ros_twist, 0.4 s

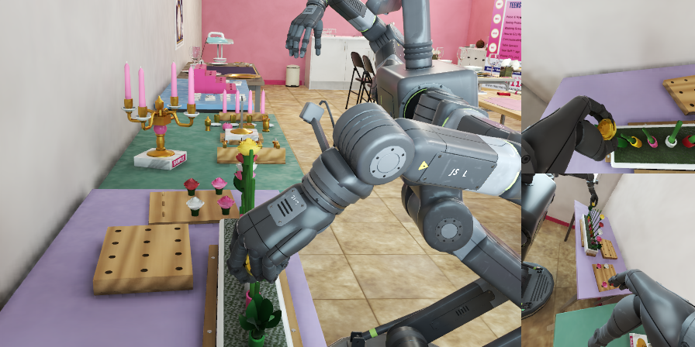R 289 -328 397, 0 0 -100, 50 86 0, 96, tips 15 -12 123, 21 106 124, 4 106 125, -13 107 122, -28 104 102. L 396 651 190, 10 -42 -90, -90 -42 10, 17, tips 15 -28 124, 23 -60 124, 7 -60 125, -10 -42 58, -21 -42 52. Base. Camera 385 1259 501, 2 -96 -29, -100 -3 3

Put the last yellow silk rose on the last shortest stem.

right_twist: {linear: {x: 0.000, y: 0.000, z: 0.000}, angular: {x: 0.00, y: 0.00, z: 0.00}}
right_gripper: {position: 0.096}
right_thumb: {thumb_x: 0.000, thumb_y: 0.000, thumb_z: 0.000}
right_index: {index_x: 0.000, index_y: 0.000, index_z: 0.000}
right_middle: {middle_x: 0.000, middle_y: 0.000, middle_z: 0.000}
right_ring: {ring_x: 0.000, ring_y: 0.000, ring_z: 0.000}
right_little: {little_x: 0.000, little_y: 0.000, little_z: 0.000}
left_twist: {linear: {x: 0.001, y: -0.013, z: -0.025}, angular: {x: 0.00, y: 0.00, z: 0.00}}
left_gripper: {position: 0.002}
left_thumb: {thumb_x: 0.000, thumb_y: 0.000, thumb_z: 0.000}
left_index: {index_x: 0.000, index_y: 0.000, index_z: 0.000}
left_middle: {middle_x: 0.000, middle_y: 0.000, middle_z: 0.000}
left_ring: {ring_x: 0.000, ring_y: 0.000, ring_z: 0.000}
left_little: {little_x: 0.000, little_y: 0.000, little_z: 0.000}
cmd_vel: {linear: {x: 0.000, y: 0.000}, angular: {z: 0.000}}
